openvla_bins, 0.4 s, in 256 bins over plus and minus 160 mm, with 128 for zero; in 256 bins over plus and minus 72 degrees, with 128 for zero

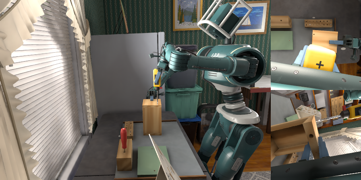R 113 80 1346, -9 23 -97, -4 -97 -23, 15. L 132 -60 1210, -32 90 31, 25 -24 94, 42. Base. Camera 1351, -4 -97 -23

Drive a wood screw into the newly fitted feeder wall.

128 128 128 128 128 128 0 128 129 128 128 128 128 73 128 128 128
